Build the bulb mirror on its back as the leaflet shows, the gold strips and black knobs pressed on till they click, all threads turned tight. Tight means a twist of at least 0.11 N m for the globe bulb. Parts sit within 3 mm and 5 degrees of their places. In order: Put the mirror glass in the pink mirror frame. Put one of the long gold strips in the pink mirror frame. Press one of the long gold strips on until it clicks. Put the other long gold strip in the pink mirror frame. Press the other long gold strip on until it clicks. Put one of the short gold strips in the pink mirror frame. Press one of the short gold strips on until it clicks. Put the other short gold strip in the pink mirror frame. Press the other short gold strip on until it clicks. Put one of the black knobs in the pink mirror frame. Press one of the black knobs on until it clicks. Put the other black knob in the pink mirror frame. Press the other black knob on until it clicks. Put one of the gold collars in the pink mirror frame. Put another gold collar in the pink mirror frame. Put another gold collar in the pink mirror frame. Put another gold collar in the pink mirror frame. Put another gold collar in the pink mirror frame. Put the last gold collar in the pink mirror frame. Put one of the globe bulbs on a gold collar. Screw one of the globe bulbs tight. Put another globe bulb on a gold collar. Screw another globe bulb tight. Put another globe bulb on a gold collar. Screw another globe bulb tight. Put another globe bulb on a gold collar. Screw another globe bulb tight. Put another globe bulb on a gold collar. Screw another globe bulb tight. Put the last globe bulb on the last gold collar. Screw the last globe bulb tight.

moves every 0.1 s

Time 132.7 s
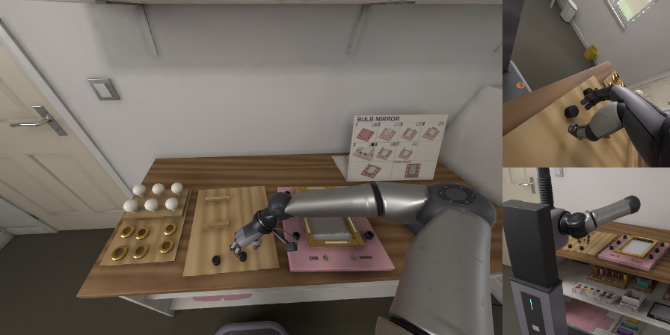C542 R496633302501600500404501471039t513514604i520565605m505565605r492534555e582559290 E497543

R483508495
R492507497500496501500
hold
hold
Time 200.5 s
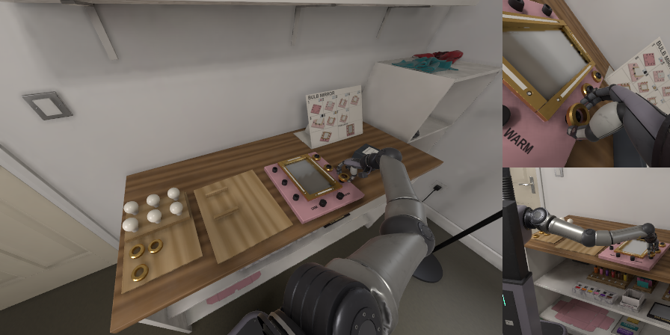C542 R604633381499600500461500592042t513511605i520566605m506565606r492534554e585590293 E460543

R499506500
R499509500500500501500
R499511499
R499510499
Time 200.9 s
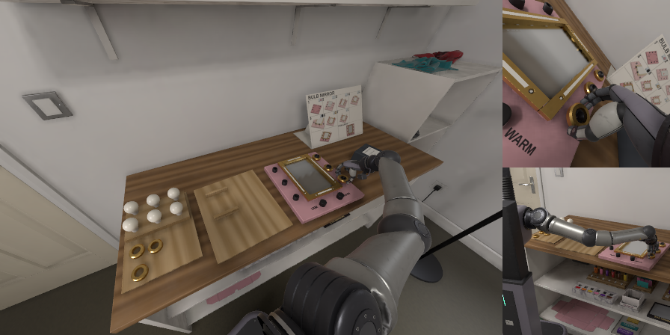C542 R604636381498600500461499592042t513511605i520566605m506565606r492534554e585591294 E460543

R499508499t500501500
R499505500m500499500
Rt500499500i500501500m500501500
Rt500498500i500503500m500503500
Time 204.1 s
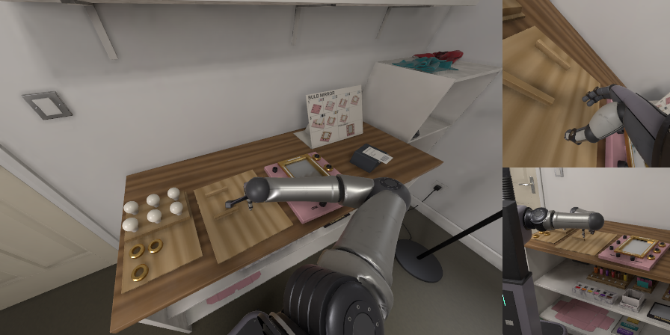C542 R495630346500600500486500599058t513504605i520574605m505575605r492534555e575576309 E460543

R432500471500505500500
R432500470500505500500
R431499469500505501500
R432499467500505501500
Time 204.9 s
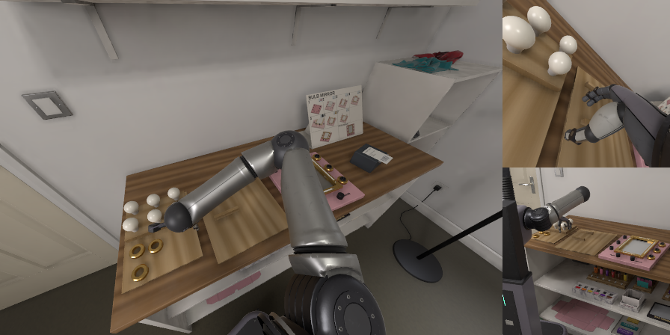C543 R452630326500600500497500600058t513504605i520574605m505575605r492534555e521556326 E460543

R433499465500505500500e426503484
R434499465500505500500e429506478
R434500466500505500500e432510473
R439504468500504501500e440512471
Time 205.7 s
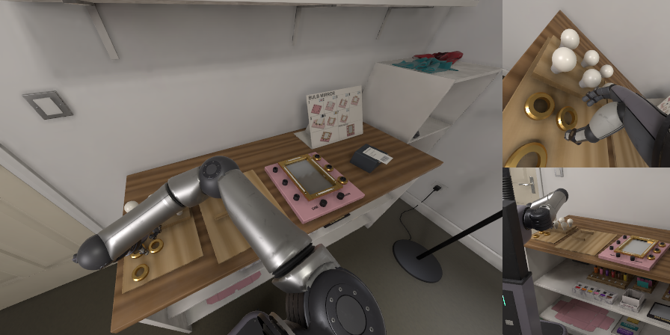C542 R419635310500600500505500600058t513504605i520574605m505575605r492534555e483563313 E460543

R498512498
R500507499500500500500
hold
hold
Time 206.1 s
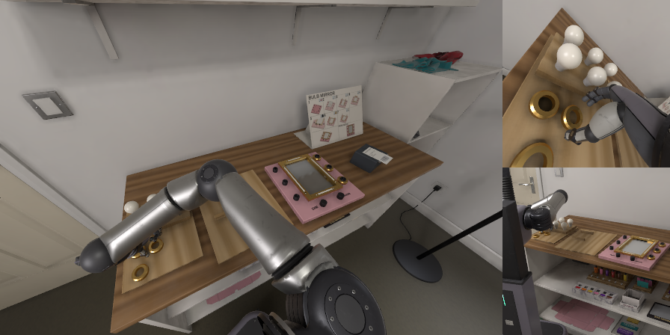C542 R418637310500600500505500600058t513504605i520574605m505575605r492534555e482565312 E460543

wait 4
R502500500
hold
hold
hold
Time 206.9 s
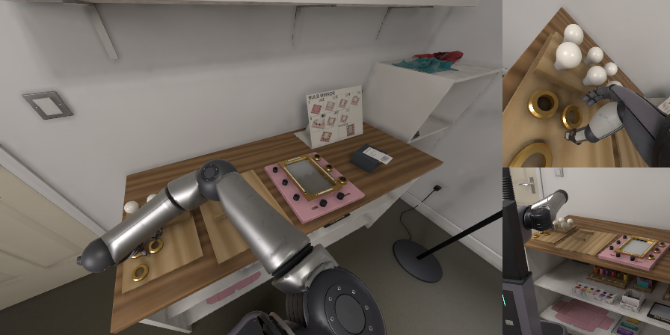C542 R419638310500600500505500600058t513504605i520574605m505575605r492534555e482565312 E460543

hold
R500505499
R500511499
R500514499
R500512499t500503500i499495500m500496500
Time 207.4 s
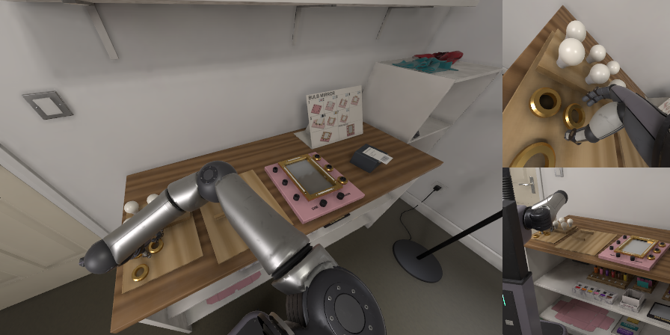C542 R419640310500600500505500600058t513504605i520574605m505575605r492534555e482566312 E460543

R500509499t500504500i499494500m500495500
Rm500495500
R500502499500500501500t500504500i500496500m500495500
Rt500504500m500495500
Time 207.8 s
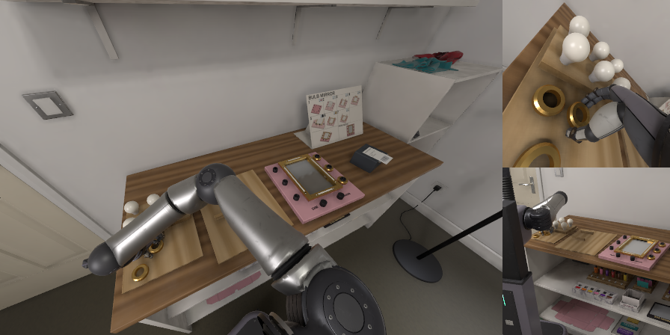C542 R418643310500600500505500600048t513508605i520568605m505570605r492534555e481567312 E460543

R500500500
R500499500t500503500i500498500
R500496500t501519497i499490499m500491498r500500499
R500491499t502533491i499483497m499485496r500500497
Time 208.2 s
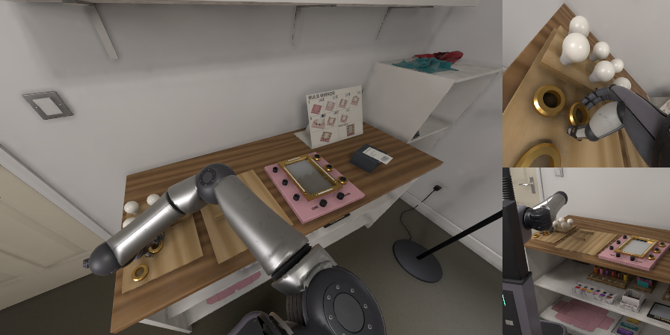C542 R418643310500600500505500600040t513512605i520565605m505566605r492534555e481567312 E460543

R500486499t503532490i499483496m499484495
R501484499t502526493i499485497m500486496
R500485499t501517496i499489498m500490498r500500498
R500488499t500512498i499492499m500493499r500500498
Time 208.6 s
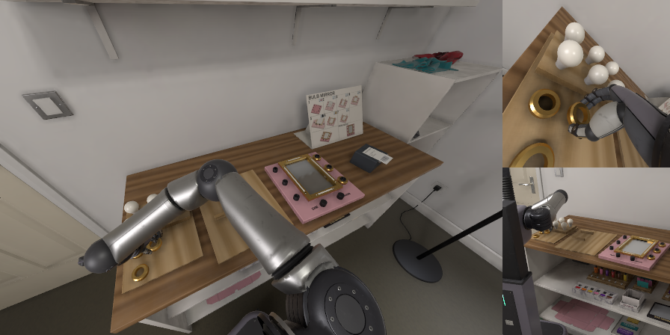C542 R418638310500600500505500600038t513514604i520564605m505565605r492534552e482564312 E460543

R500493499t500509498i499494499m500495499r500500498
Rt500507499i499495499m500496499r500500498
Rt500506500i499496500m500497500r500501498
Rt500505500i500497500
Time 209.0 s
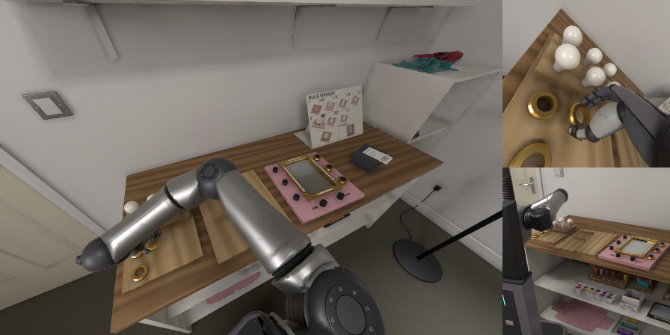C542 R418637310500600500505500600040t513512604i520564605m505565605r492534549e482563312 E460543

Rt500504500i500498500m500498500r500501500
Rr500500502
R500491500t500503500m500499500r500500503e501499501
R501477500i500499500e504492502
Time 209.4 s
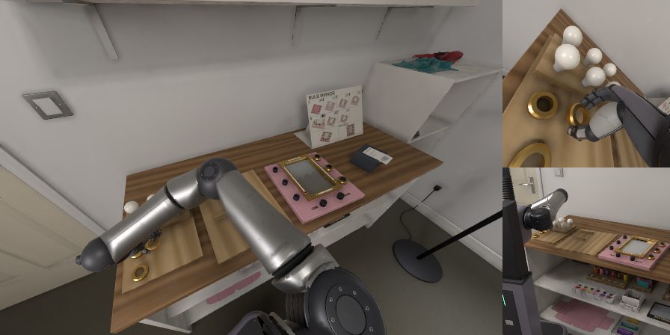C542 R418636310500600500505500600041t512511605i520564605m505565605r492534551e482563312 E460543

R509468507500499500500r500500502e515484508
R524466518500498500500t501503500r500500502e531479517
R538472530500496500500e546479524
R548481538500495500500e557483527
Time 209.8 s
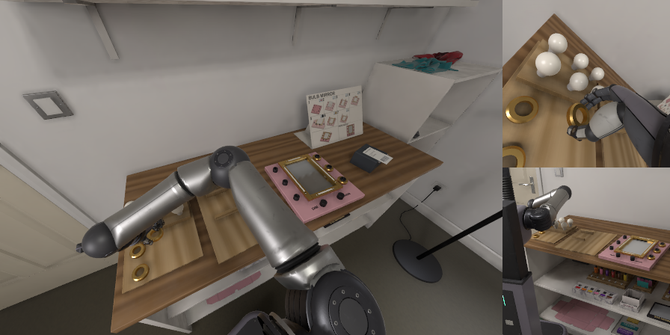C542 R424626315500600500503500600041t513511605i520564606m505565606r492534553e491557317 E460543

R553489542500494500500e563489526
R555494543500493499500e568493523
R556496543501493499500t500502500e569496518
R556496543500493499500r500499501e571500513
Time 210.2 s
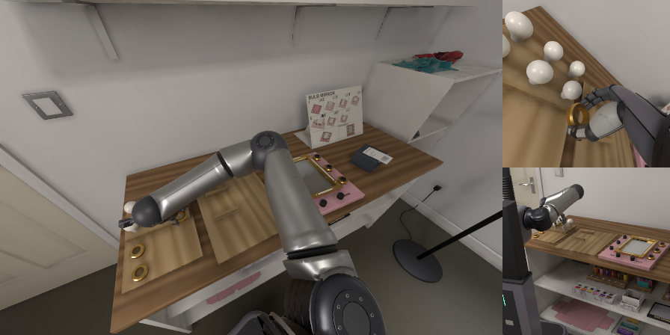C542 R442624329500600500496500600041t513511605i520564606m505565606r492534553e512554325 E460543

R556496543500494500500e571502507
R556496543500494500500e572506502
R555497543500494500500e571510497
R555497543501494499500e569513492
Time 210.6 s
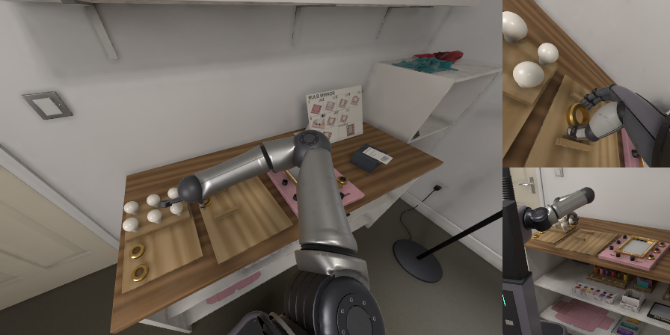C543 R460623344500600500488500599042t513511605i520564606m505565606r492533554e535556326 E460543

R555497543501494499500e566518488
R555497543501494499500
R556498543500494500500
R556498544500493500500
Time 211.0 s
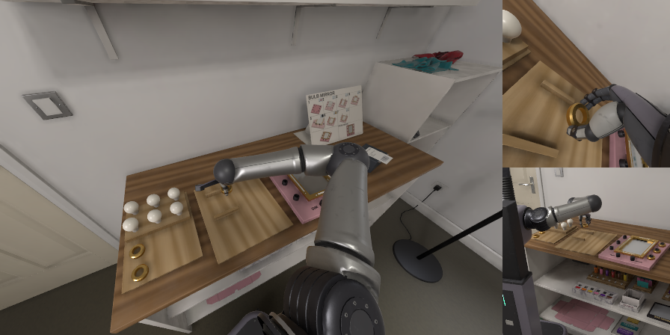C543 R478622358500600500482500598042t513511605i520564606m505565606r492533554e556562322 E460543

R556499544500493500500
R555499543501493500500
R555499543501494499500
R555499543501494499500
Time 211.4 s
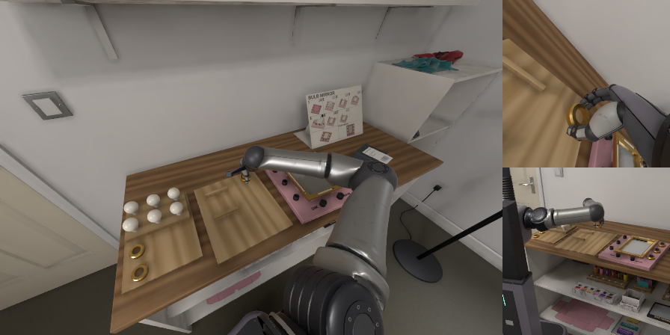C543 R496622372500600500474500597042t513511605i520564606m505565606r492533554e569569314 E460543

R555499544501494499500
R556500544501493500500
R556501544501493500500
R555503543501493500500
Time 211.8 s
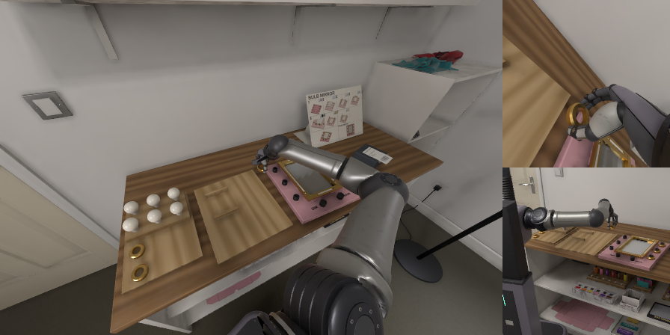C543 R514622387500600500467499594042t513511605i520564606m505565606r492533554e574574310 E460543

R548509538501494499500
R536519529
R522525518
R511524509
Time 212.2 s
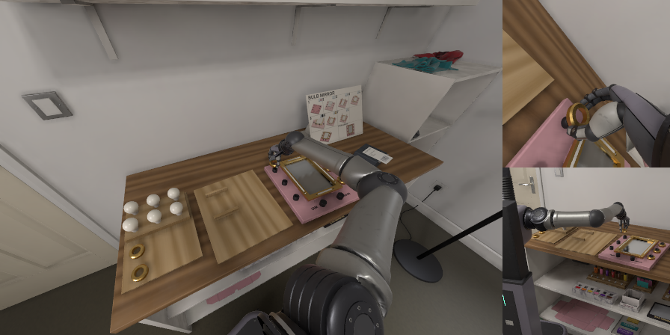C543 R527627398500600501462499593042t513511605i520564606m505565606r492533554e573573311 E460543

R505519503500499500500
R501512500
R500507499
R499503499
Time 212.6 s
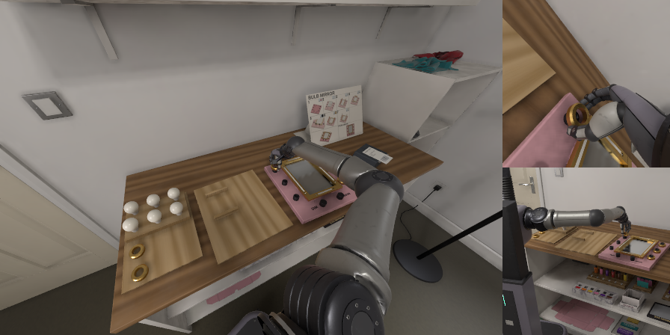C543 R529633398500600501461499592042t513511605i520564606m505565606r492533554e572573312 E460543

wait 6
R499499499
hold
hold
R498499498
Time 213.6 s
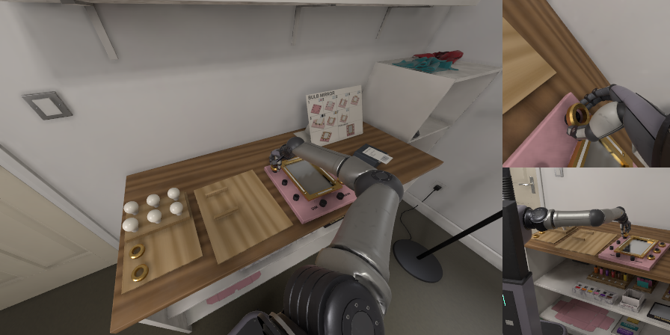C543 R529633398500600501461499592042t513511605i520564606m505565606r492533554e572573312 E460543

R498500498501500499500
R499502498
R499505499
R500509499
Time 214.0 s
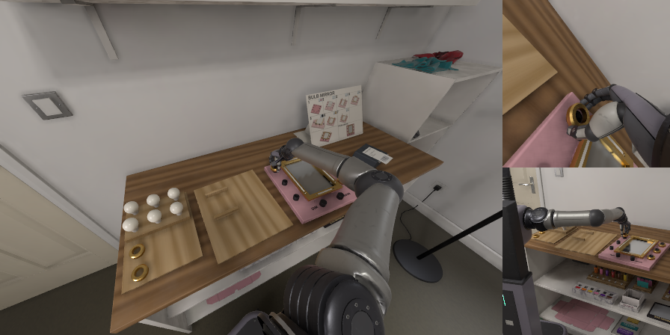C543 R528634398501600502461499592042t513511605i520564606m505565606r492533554e572573312 E460543

R499511499
R500511499
R499508499
R499505499t500501500i500499500m500499500
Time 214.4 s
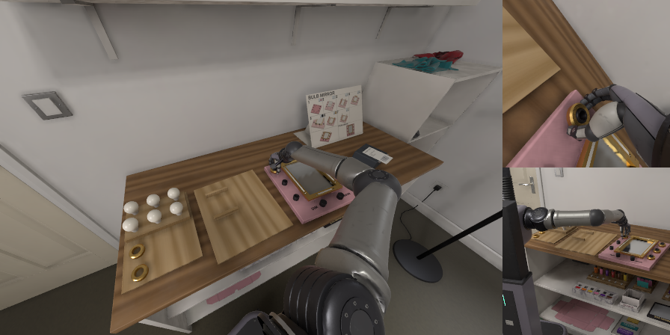C543 R528638398501600502461499592042t513511605i520564606m505565606r492533554e571573313 E460543

R499503499t500499500i500501500m500501500
Rt500498500i500503500m500502500
Rt500496500i500504500m500504500
Rt500495500i500505500m500505500
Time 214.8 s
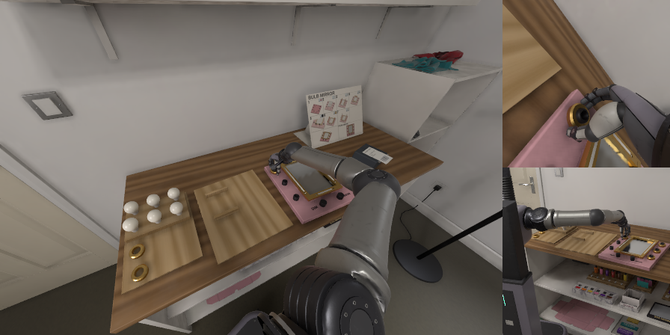C543 R528638398501600502461499592047t513508605i520568606m505568606r492533554e571573313 E460543

Rt500497500i500506500m500506500
Rt500499500i500504500m500504500r500500501
hold
R496494496t500498500i500503500m500503500
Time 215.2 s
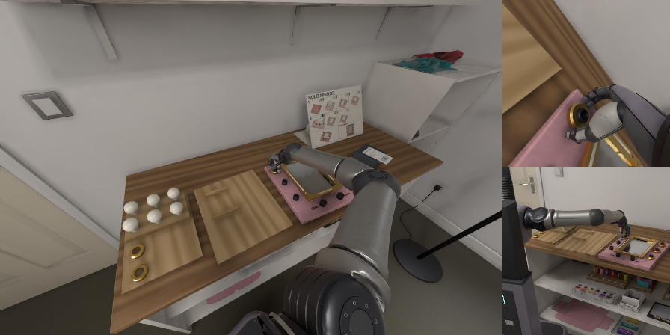C543 R528638398501600502461499592054t513506605i520572606m505573606r492533555e571573313 E460543

R490486491500499500500
R479483480500498500500
R466487467500497500500
R456493457500496500500
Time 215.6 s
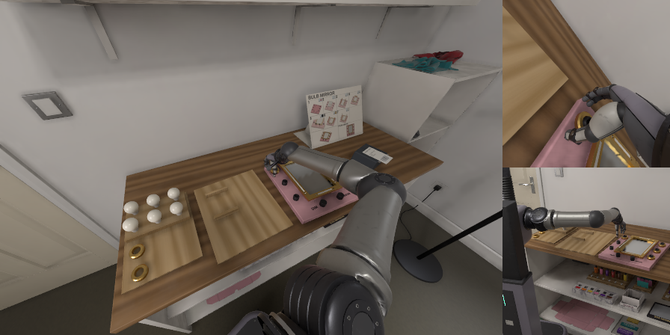C543 R521634391501600502459499591058t513504605i520575606m505575606r492533555e573574311 E460543

R450497452500496500500
R448498450500496500500
R447499449499496500500
R447499449499495500500
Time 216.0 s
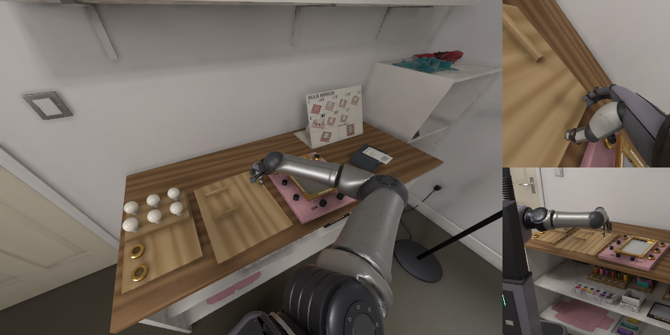C542 R504634376501600501455499589058t513504605i520575606m505575606r492533555e574575310 E460543

R447500448499495500500
R447500448500495500500
R447500449500496500500e477487518
R447500449500496501500
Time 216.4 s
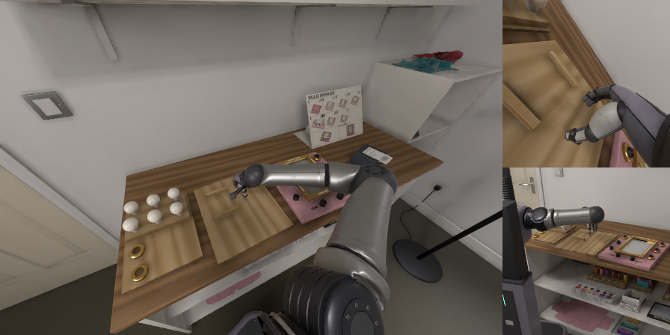C542 R487634359501600502451499587058t513504605i520575606m505575606r492533555e569571315 E460543

R446500449499496501500
R446500448499495501500
R447500448499495500500
R447500448499495500500
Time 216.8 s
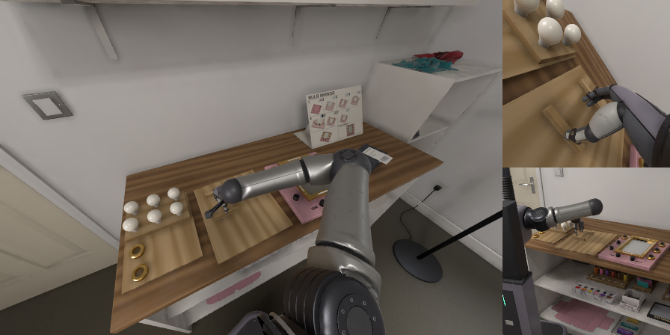C542 R470634343501600501446500584058t513504605i520575606m505575606r492533555e556565322 E460543

R447500448499495500500
R447500448500496501500
R447500448500496501500e436492510
R447500448500496501500
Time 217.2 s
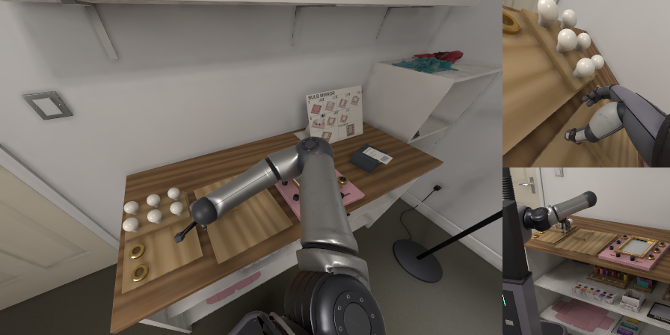C542 R453634327500600501442499582058t513504605i520575606m505575606r492533555e536560327 E460543

R447500449499495500500
R447499448499495500500
R447499448500495500500e432501489
R447499448500495501500e435504485
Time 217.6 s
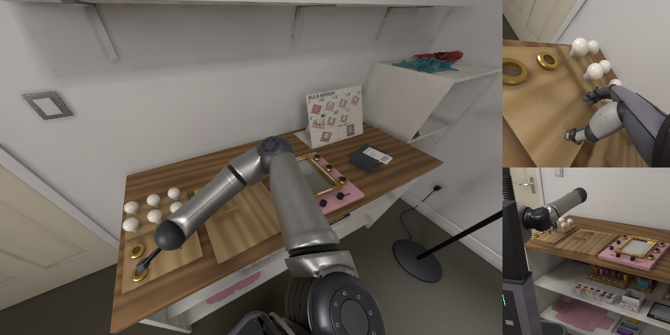C542 R435634310501600501438500578058t513504605i520575606m505575606r492533555e513559326 E460543

R447500448500495501500e438506481
R450500451499496501500e442506477
R455501455499496500500e449506476
R464502464e460507479
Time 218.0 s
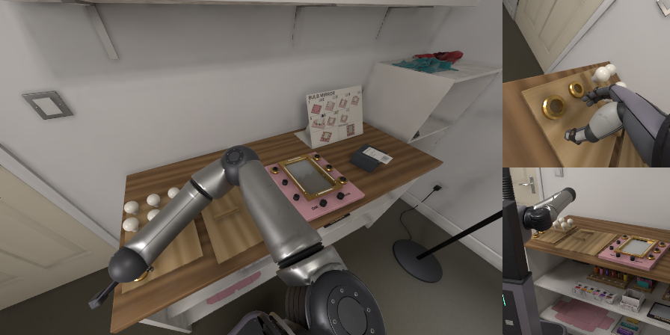C542 R420634295500600500434500575058t513504605i520575606m505575606r492533555e494561320 E460543

R475505475500498500500
R486507485
R494508493
hold
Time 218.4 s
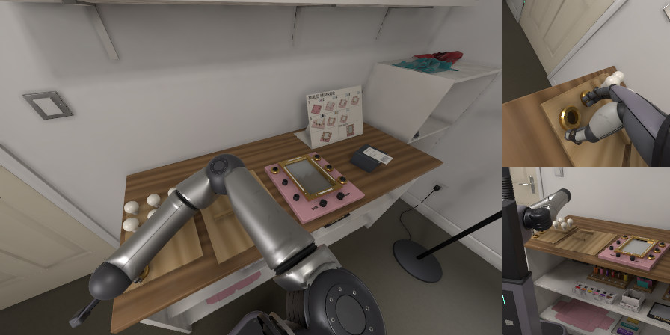C542 R415637290500600500433500575058t513504605i520575606m505575606r492533555e486563315 E460543

R499503499
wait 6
R501500499
hold
hold
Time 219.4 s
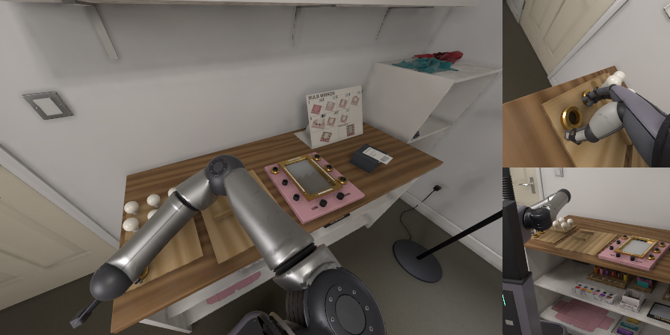C542 R414638290500600500433500575058t513504605i520575606m505575606r492533555e486564315 E460543

hold
R501506500
R501511500
R501515500
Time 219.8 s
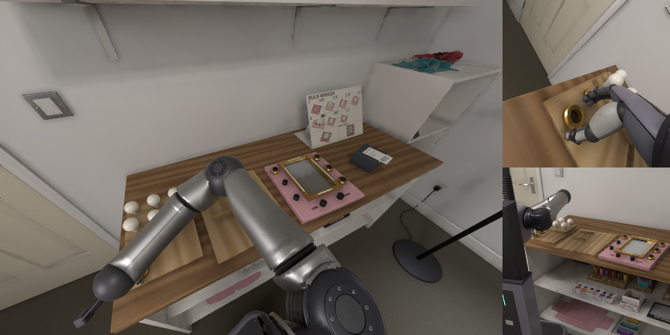C542 R415640290500600500433500575058t513504605i520575606m505575606r492533555e486564315 E460543

R500513500500499501500t500503500i500497500m500496500
R500510500i500496500m500495500
Rt500503500
R500502500500500500500t500503500i500496500m500495500
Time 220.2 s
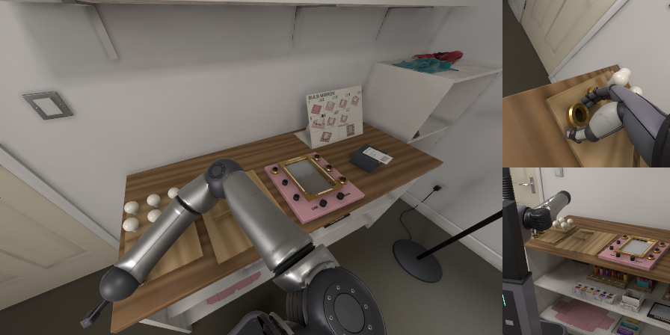C542 R415643290499600500433500574051t513507605i520571606m505570606r492533555e485566315 E460543

Rt500503500i500496500m500496500
R500500499t500503500i500496500
Rt500503500
R500496499t500504500i500498500m500497499
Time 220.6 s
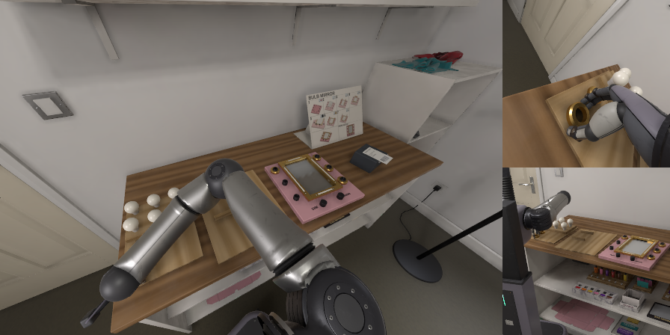C542 R415643290500600500433500574044t513510605i520567606m505567606r492533555e485566315 E460543

R500492499t501519496i499490498m500489497r500501499
R500487499t502531492i498484497m500483495r500500497
R500484499t502524494i499487497m500487496
R500485499t501518497i499490499m500489498r500500498
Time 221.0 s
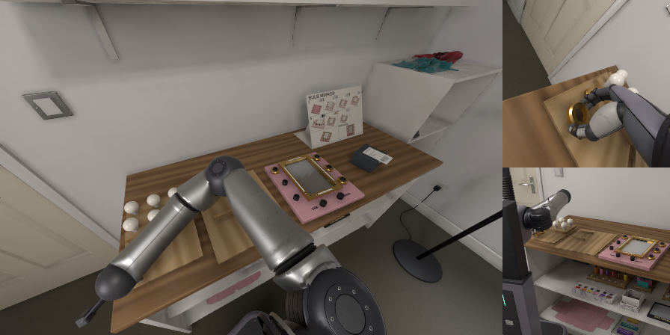C542 R415639290500600500433500574038t513513604i520565605m505564605r492534552e486564315 E460543

R500488500t500513498i499492499m500492499r500500498
Rt500509498i499494499m500494499r500500498
R500496500t500507499i499496499m500495499r500500498
Rt500505499m500496499r500500498
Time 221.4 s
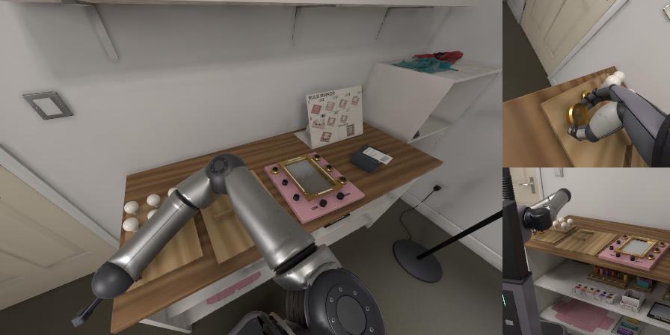C542 R415637290500600500433500574040t513512604i520564605m505564605r492534550e486563315 E460543

Rt500505500i500498500m500497500r500501499
Rt500504500i500499500m500498500
Rt500503500r500501501
R507499504r500500502e507502505
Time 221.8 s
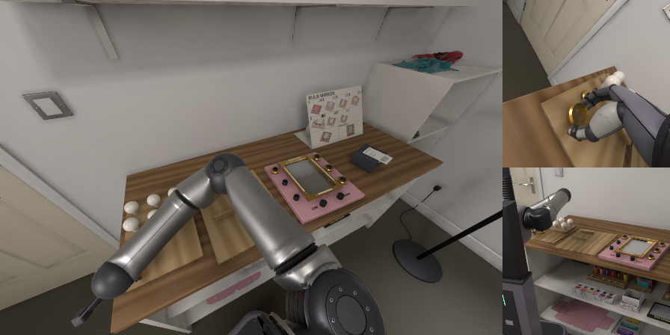C542 R415637291500600500433500574041t513511604i520565605m505564606r492535550e486563315 E460543

R519497514t500503500r500500503e519499512
R533496525t500502500m500498499e535495520
R546496535501501500500e550492525
R553496540i500499500r500499501e558492524
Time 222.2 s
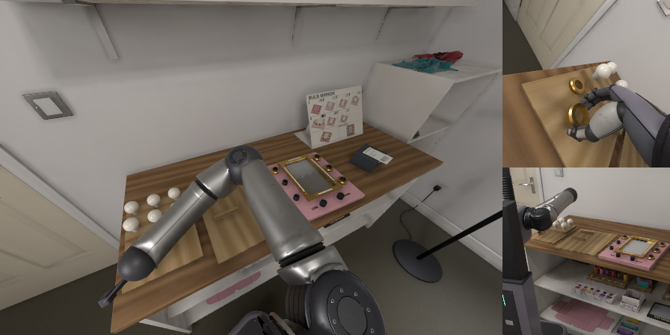C542 R426636299500600500433500575041t513510605i520565605m505564605r492535553e496561321 E460543

R557496543e567493522
R559496543500501499500r500500501e573495518
R559496544m500499500
R559496544500502499500r500500501
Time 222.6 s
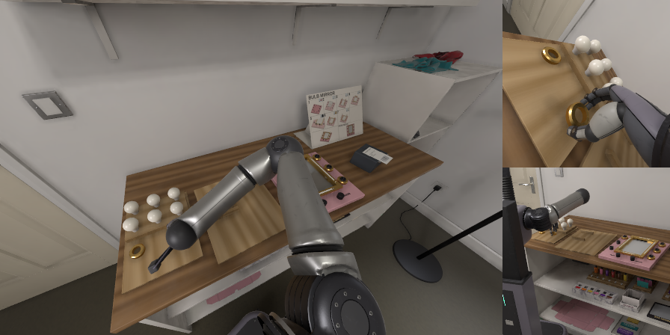C542 R444635314500600500434500575042t513510605i520565605m505564605r492534554e519559327 E460543

R559496543
R559496543
R559496542
R559495543500501500500
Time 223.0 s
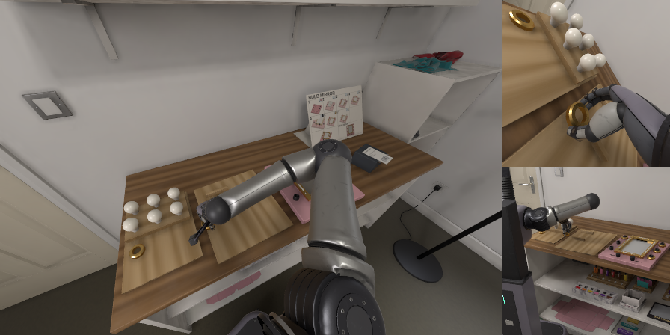C542 R464634328500600500435500576042t513510605i520565605m505564605r492534554e545561325 E460543

R559496542
R560496541501502499500
R560496541
R560496541
